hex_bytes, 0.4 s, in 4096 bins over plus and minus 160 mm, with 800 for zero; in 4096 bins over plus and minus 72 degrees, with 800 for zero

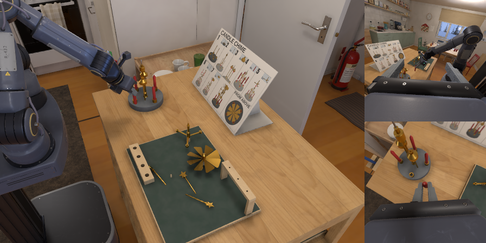R -209 675 944, 30 84 45, 84 -1 -54, 12. L -520 368 1197, 71 10 -70, -69 -13 -72, 110. Base. Camera 827, -1 66 75, 100 1 0

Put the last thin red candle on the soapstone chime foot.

9B9531A5B800800800E9D7F97F87F88038027FD000800800800
